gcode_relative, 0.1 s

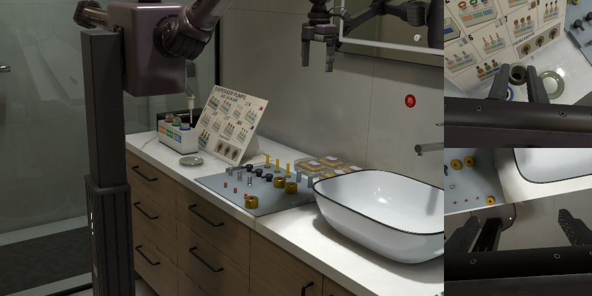R 460 -317 499, 0 0 -100, 0 -100 0, 110. L 387 499 276, 56 -33 -76, -50 -86 0, 23. Base. Camera -519 -1685 746, 42 86 -29, 90 -44 0

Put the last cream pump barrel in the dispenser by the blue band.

T1 G91 G1 X0.0 Y0.3 Z0.1
T2 G91 G1 X-3.6 Y10.9 Z1.2 A0.0 B0.0 C0.0 S18.0
